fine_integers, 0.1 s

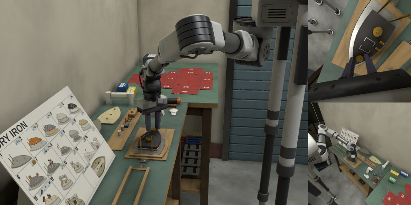R 591 35 851, 0 0 -100, 73 69 0, 30. Base. Camera 361 1178 1399, 18 -92 -36, -98 -18 -3
59090,3496,85104,12423,28840,49,2955,0,0,0

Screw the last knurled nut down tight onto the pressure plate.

59097,3501,85111,12380,28857,50,3455,-10,-1,0
